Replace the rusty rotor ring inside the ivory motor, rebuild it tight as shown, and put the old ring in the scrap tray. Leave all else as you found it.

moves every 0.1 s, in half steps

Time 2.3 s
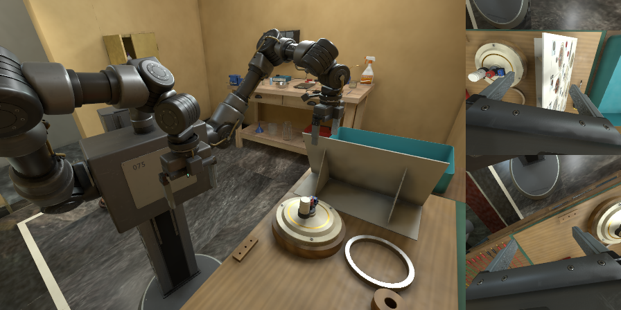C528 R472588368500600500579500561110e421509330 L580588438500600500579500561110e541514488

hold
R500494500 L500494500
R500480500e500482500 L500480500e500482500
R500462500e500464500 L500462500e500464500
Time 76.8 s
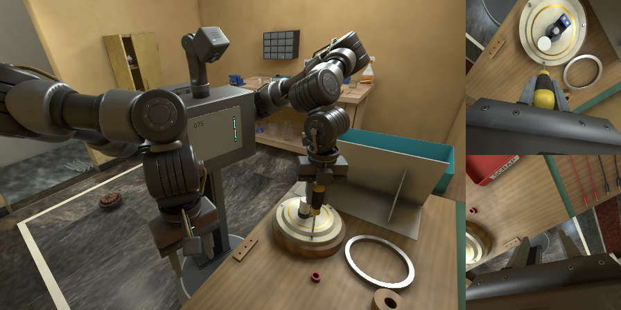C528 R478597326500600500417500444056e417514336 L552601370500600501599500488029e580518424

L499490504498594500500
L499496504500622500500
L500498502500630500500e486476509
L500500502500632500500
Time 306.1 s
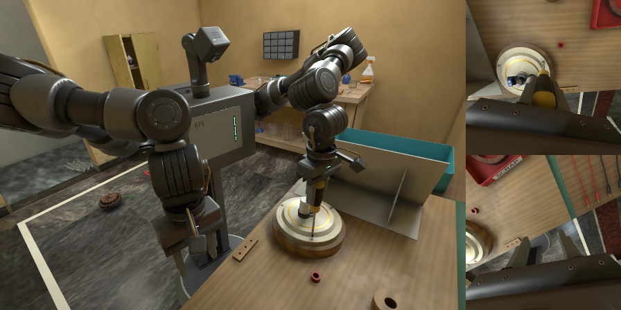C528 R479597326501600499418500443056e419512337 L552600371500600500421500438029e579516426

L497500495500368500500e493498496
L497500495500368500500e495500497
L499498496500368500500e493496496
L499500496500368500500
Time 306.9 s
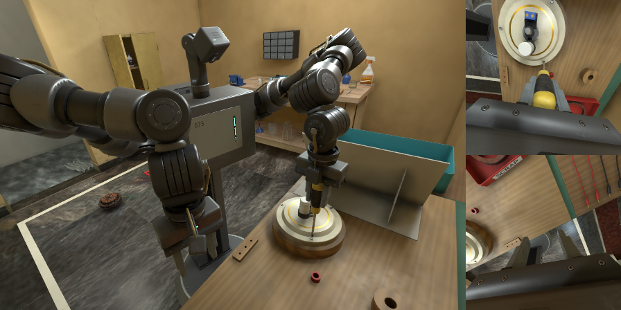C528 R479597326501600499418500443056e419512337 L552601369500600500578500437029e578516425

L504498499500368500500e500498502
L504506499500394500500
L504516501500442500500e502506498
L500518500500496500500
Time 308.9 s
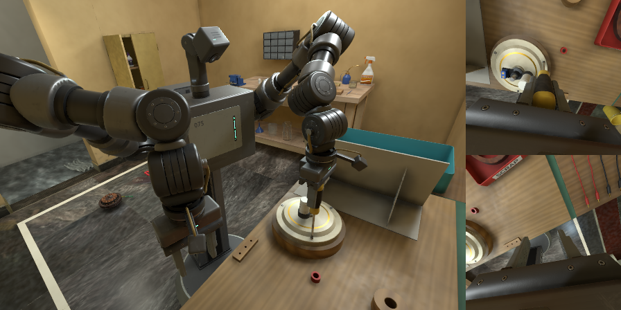C528 R479597326501600499418500443056e419512337 L551602372500600500425500434029e569506428

L505508503500628500500e508504502
L506508501500628502500e506504501
L506508499500628502500e512506501
L506508499500628502500e510506500
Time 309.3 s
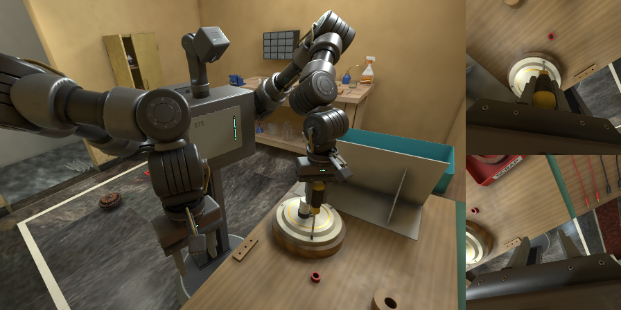C528 R479597326501600499418500443056e419512337 L552602372500600500401500513029e570506429

L507508497500630502500e509508498
L505508497500630502500e511510498
L505508495500628502500e505506497
L503508495500628502500e505508497
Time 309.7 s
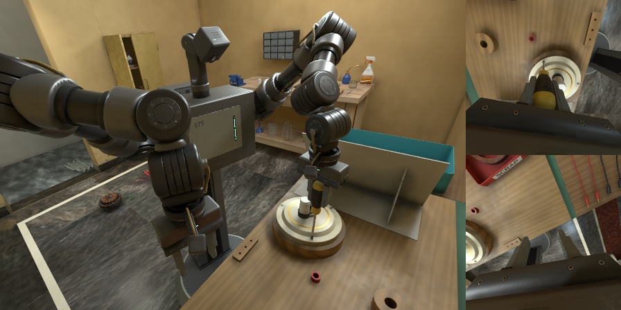C528 R479597326501600499418500443056e419512337 L554602372500600500445500583029e571506428

L503508495500628502500e501506496
L501508494500628500500e503508495
L499506494500620500500e499504494
L499496496500582500500
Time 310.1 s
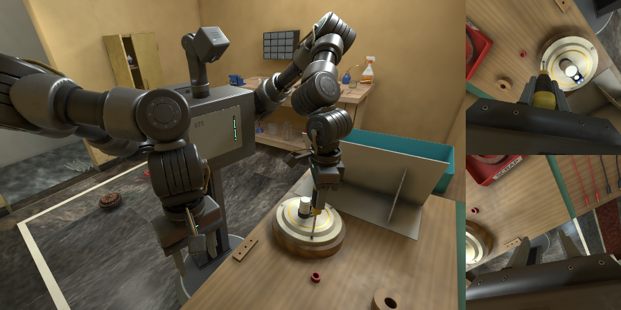C528 R479597326501600499418500443056e419512337 L554602370501600500523500597029e570507428

L500488498502530502500
L500486502500460502500
L499490506500406500500
L498498508500374500500
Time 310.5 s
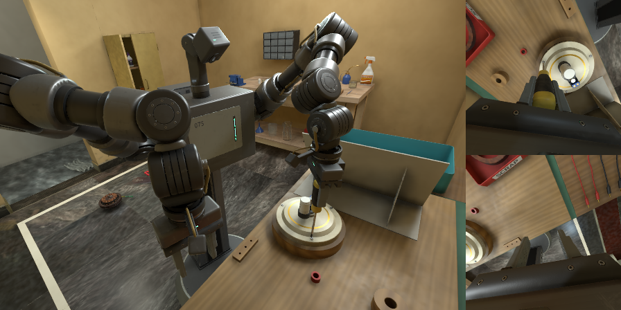C528 R479597326501600499418500443056e419512337 L554601371500600500490500599029e572507429

L499500506500368500500
L497502503500368500500e519518496
L495500503500368500500
L493498503500370500500
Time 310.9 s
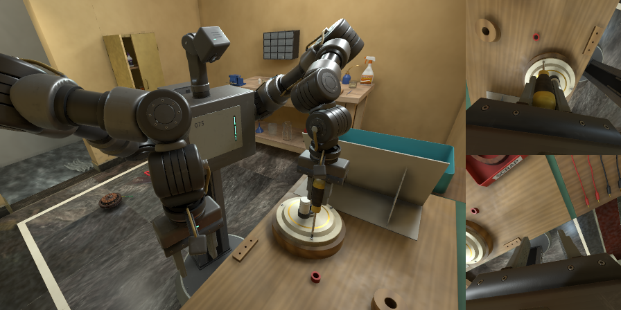C528 R479597326501600499418500443056e419512337 L553601372500600500416500554029e576511428

L493498503500368500500
L493500503500368500500e506514493
L494500499500368500500
L492500498500368500500
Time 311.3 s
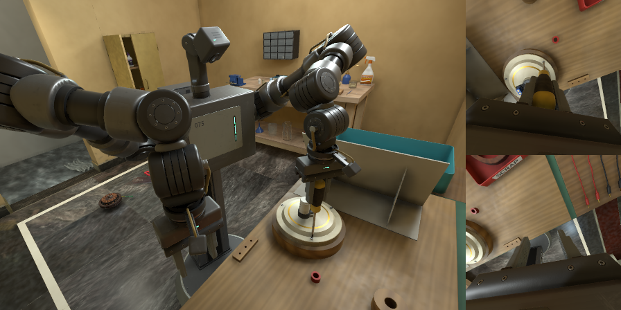C528 R479597326501600499418500443056e419512337 L552601372500600500405500468029e578514427

L493500496500368500500e502510492
L495500495500368500500e495502495
L497500495500368500500e491496496
L499500496500368500500e495500495
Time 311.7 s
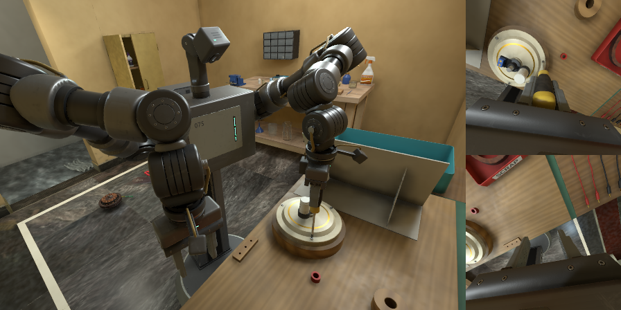C528 R479597326501600499418500443056e419512337 L551601371500600500466500406029e578516425

L501498494500368500500e497502495
L501498494500368500500e497502495
L501500494500368500500e497504495
L503500497500368500500e497500497
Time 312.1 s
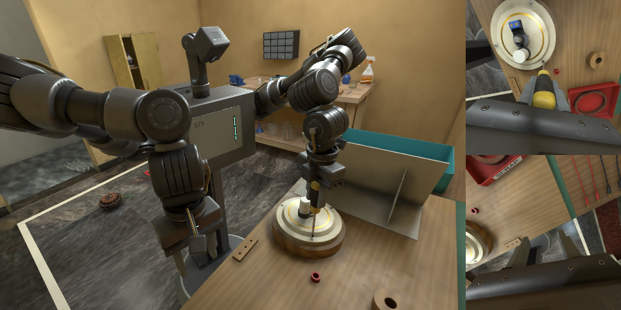C528 R479597326501600499418500443056e419512337 L551601370500600500553500415029e578516425

L505500497500368500500e500502500
L507498497500368500500e500498502
L506500499500376500500
L504510499500416500500
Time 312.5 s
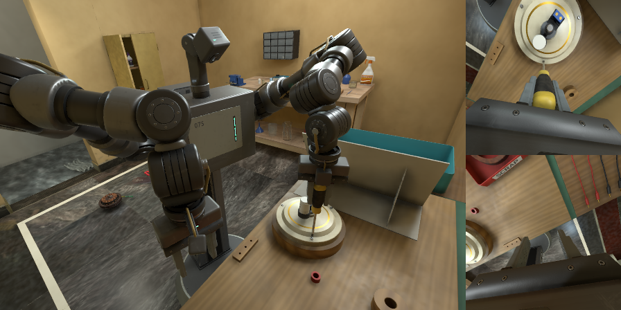C528 R479597326501600499418500443056e419512337 L552601369500600500599500483029e578517424

L500520500500468500500
L498516500500518500500e500502498
L498508502500552500500e493490503
L497508503500586500500e491486504
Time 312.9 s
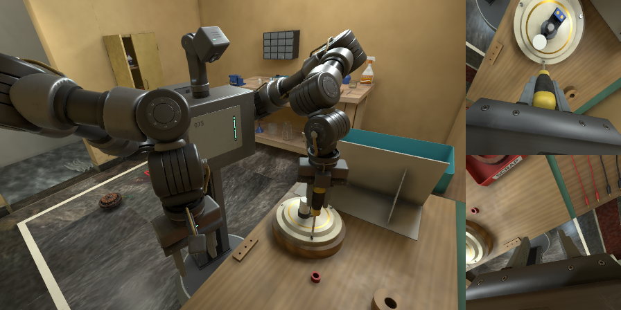C528 R479597326501600499418500443056e419512337 L552602369500600500595500469029e578517424

L495508503500610500500e491488502
L495508503502624500500
L497508503502628500500
L499508506500628500500
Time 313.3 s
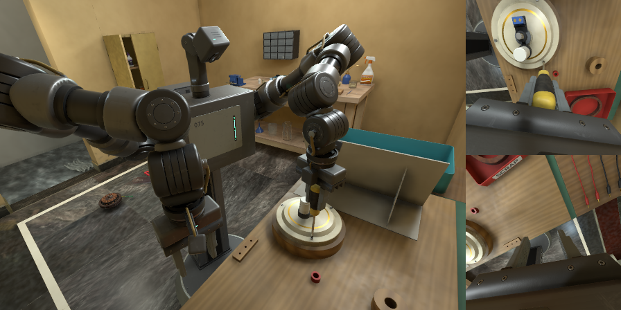C528 R479597326501600499418500443056e419512337 L551602370500600500542500409029e576514425

L499508506500628500500
L501508506500630500500e482478508
L501508504500628500500e478476507
L503508505500628500500
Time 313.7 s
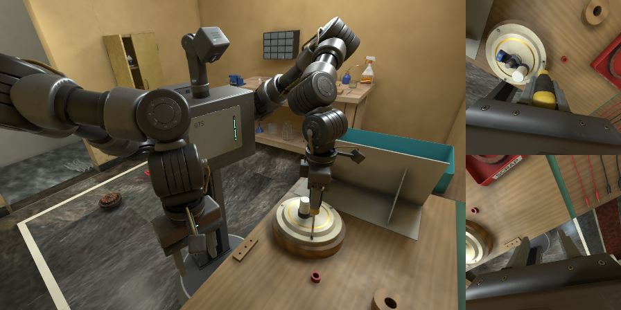C528 R479597326501600499418500443056e419512337 L551603371500600500459500409029e573510427

L503508505500628500500
L505508503500628500500
L505508503500628500500e493490505
L506508501498628500500e495494503
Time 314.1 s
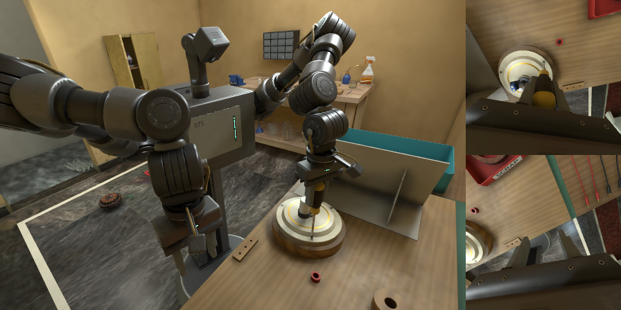C528 R479597326501600499418500443056e419512337 L552603372500600500404500471029e570506428

L506508501498628500500e504500501
L507508497500628500500e504502499
L507508497500630502500e509508498
L505508495500628502500e509508498
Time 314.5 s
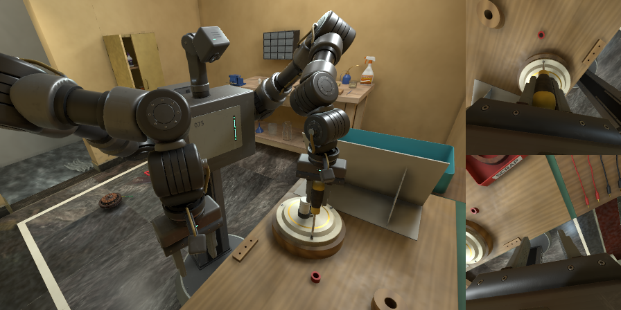C528 R479597326501600499418500443056e419512337 L553603372501600500415500553029e570506428

L505508495500628502500e507508497
L503508495500628502500e507510495
L503508495500630502500e503506497
L501508494500630502500e503508495
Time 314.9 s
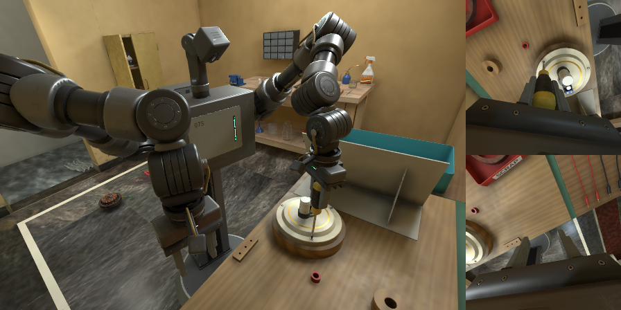C528 R479597326501600499418500443056e419512337 L554603371501600500485500599029e571506428

L499508494500622502500e501504496
L499508496500580502500e499504496
L498508498500536502500e501504496
hold
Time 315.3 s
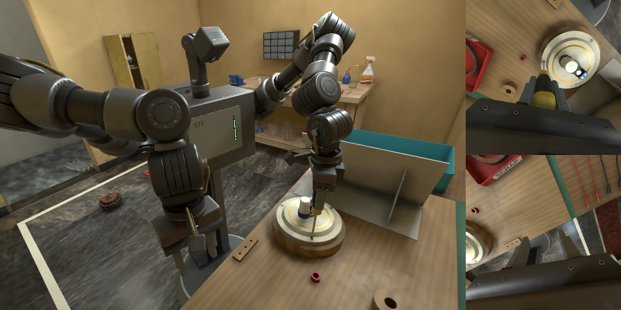C528 R479597326501600499418500443056e419512337 L554603370501600500530500595029e570506428

hold
L500496500
L500488500500494502500
L500486502500452502500
L499490506500404500500
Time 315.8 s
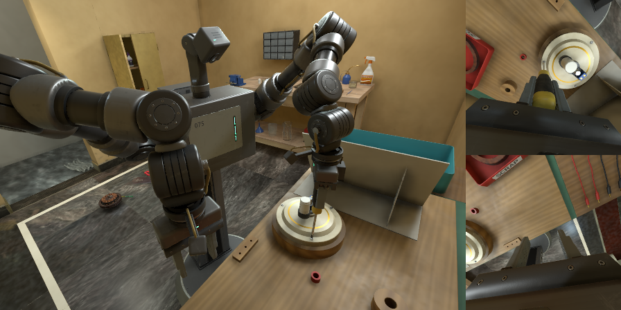C528 R479597326501600499418500443056e419512337 L554601370500600500520500598029e571506429

L498498508500376500500
L499500506500370500500
L497500505500370500500
L495500505500368500500
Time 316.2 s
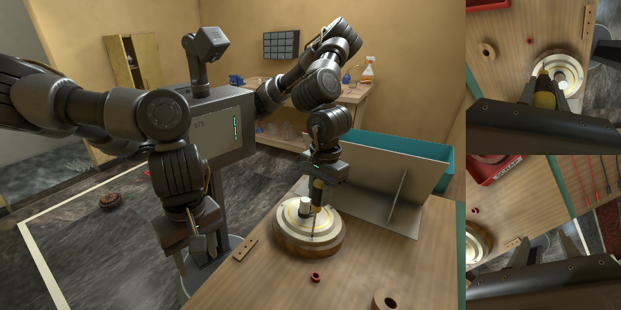C528 R479597326501600499418500443056e419512337 L554601372500600500439500579029e576510428

L493500505500368500500e513518495
L493500503500368500500
L494498501500368500500
L492500498500368500500
